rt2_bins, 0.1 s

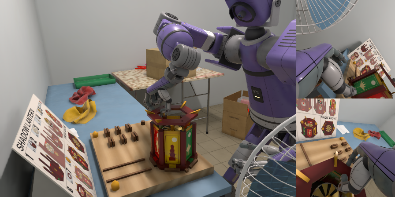R 497 -7 190, -1 2 -100, 52 -85 -2, 14, tips 18 26 107, 17 65 108, 6 45 62, -10 43 56. L 340 230 113, 57 -82 -7, -81 -57 11, 70, tips 15 -4 124, 21 -89 126, 4 -89 125, -12 -90 122. Base. Camera 776 644 486, -33 -89 -32, -93 37 -5

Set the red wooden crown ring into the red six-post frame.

0 128 128 128 130 127 130 255 128 128 128 128 128 128 128 128 128 128 128 128 128 128 128 128 128 128 70 128 128 128 128 128 128 128 128 128 128 128 128 128 128 128
